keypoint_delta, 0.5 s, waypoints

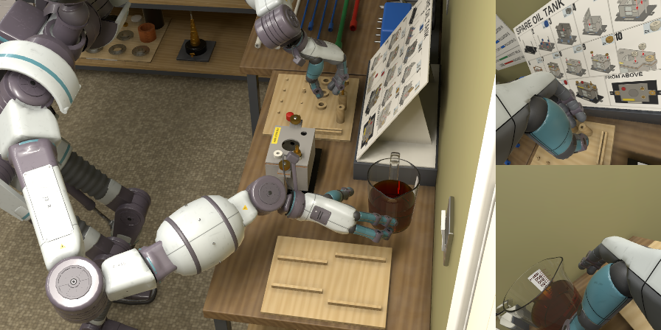R 180 1295 1170, 70 49 52, 60 0 -80, 116, tips 22 -11 153, 30 126 155, 6 126 154. L 112 1220 1521, 1 100 0, -90 1 -44, 21, tips 21 -37 153, 33 -78 154, 9 -79 155. Base. Camera 2238, -5 70 72, 100 7 0

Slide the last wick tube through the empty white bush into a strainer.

R500500500498501504503501496t500500500i500501500m500500500 L549517602495499495502500503t500500500i500499500m500500500 B500500500
